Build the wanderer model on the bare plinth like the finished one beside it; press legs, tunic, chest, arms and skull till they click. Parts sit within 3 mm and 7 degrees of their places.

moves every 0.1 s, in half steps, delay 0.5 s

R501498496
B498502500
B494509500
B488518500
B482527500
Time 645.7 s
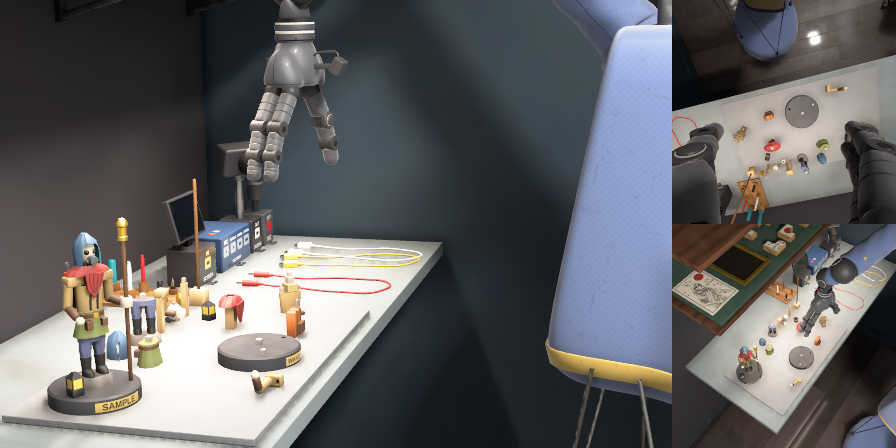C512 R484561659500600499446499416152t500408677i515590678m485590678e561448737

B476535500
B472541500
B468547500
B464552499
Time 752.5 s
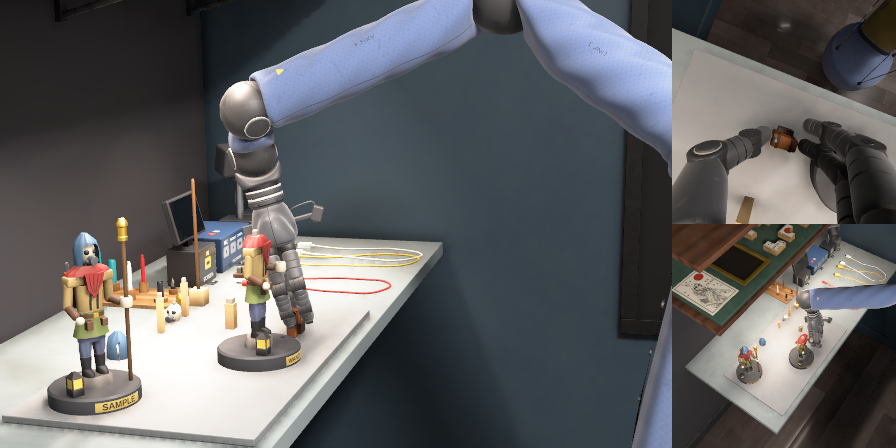C512 R481625678525597494503493400035t500473677i515534678m485529680e565500669

Rt500500499m500493499
R502496498t500501499
R502488498500498500500t500502498
R502478500500496500500t500504498
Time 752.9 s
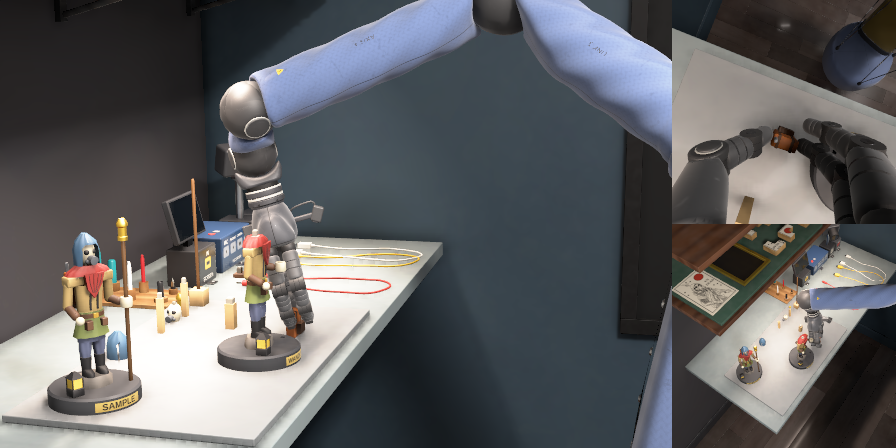C512 R481625678525597494503493400034t500474677i515534678m485526681e565500669

R503476504498484502500t500505498
R504482512495472507500t500506499
R504482526491456509500
R502476536490442512500e522496513
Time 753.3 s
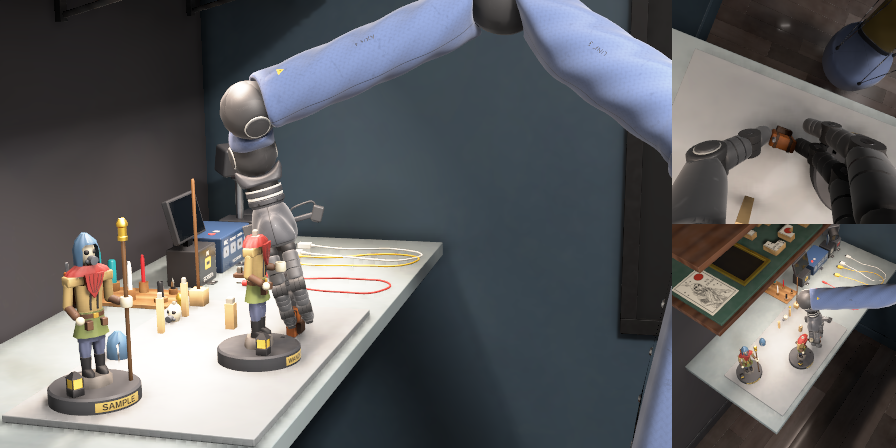C512 R481625678525597494503493400034t500472677i515534678m485524681e565499669

R493470535490434514500e523498515
R485470531490432516500e519506519
R477468520492432515500e512504510
R471468509494430515500e508508511
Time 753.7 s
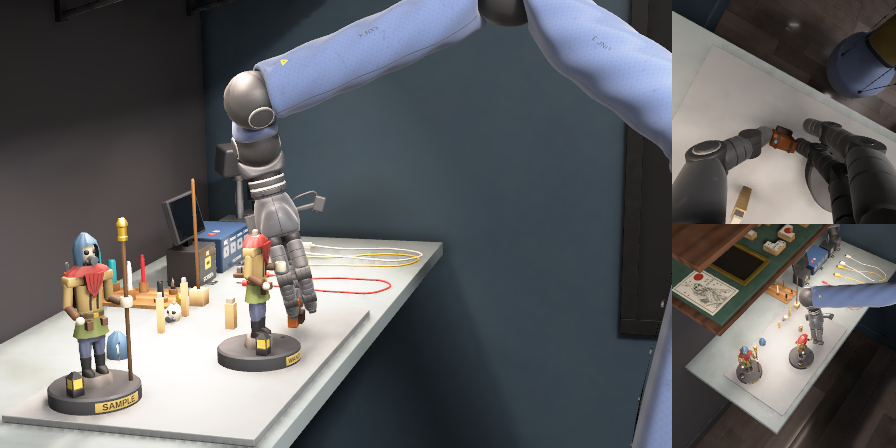C512 R481621680522597495518490402032t500474676i515534678m485524681e567497669

R465466497496430515500e502500502
R464464489498432512500e498500500
R462464478500432512500e496500499
R462464474500434512500e497496494
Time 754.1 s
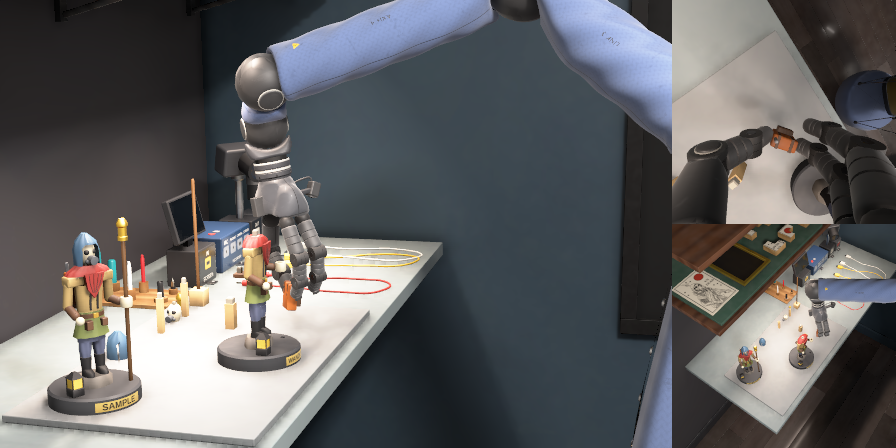C512 R478615689514599496568488428032t500475676i515534678m485525681e573495672

R460464466500434512500e498502498
R462462461502436512500e497496494
R465464457504436512500e497498496
R466462453504436512500e498498498
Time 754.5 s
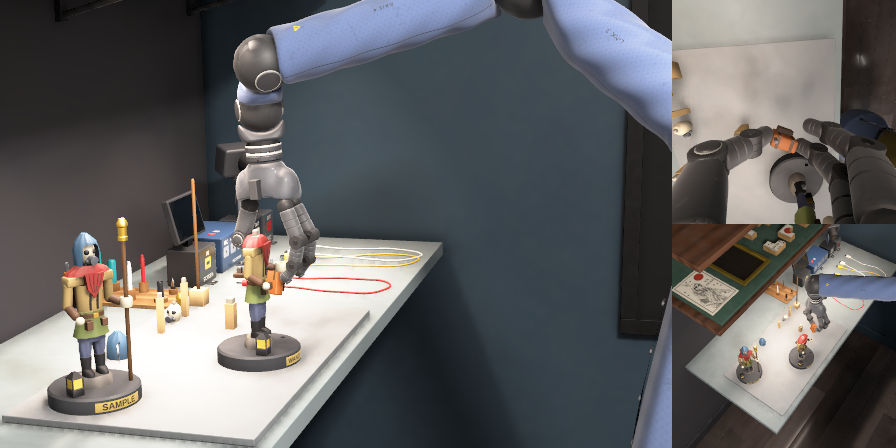C512 R471609688507600498593493465032t500475676i515534678m485525681e574494672

R470464450505436509500e499492492
R474464447505438509500e500482486
R479464445507438509500e504494497
R483460444509438509500e508492501
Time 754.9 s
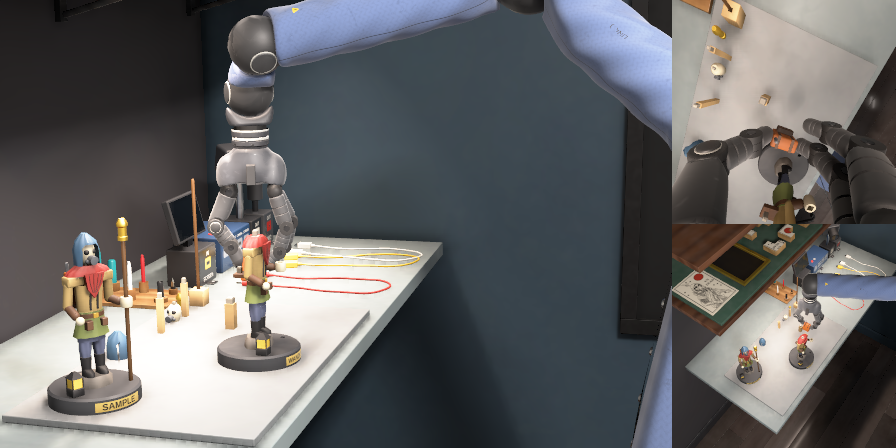C512 R462601680497600501598503518032t500475676i515534678m485525681e574491670

R489464445509438509500e513482494
R495464442509436509500e518470487
R506468444511436508500
R512472448513436508500
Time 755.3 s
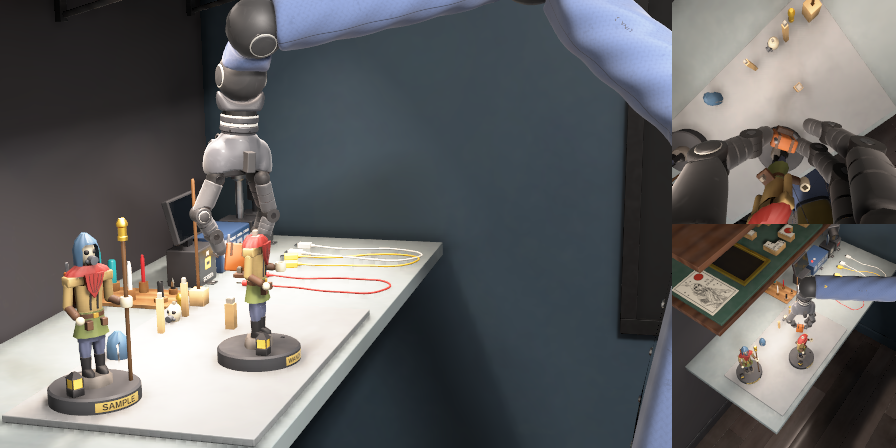C512 R456595670491600502582507557032t500475676i515534678m485525681e575489668

R518486459515438508500
R521498468515444506500
R517508481511458504500
R508512489507474503500
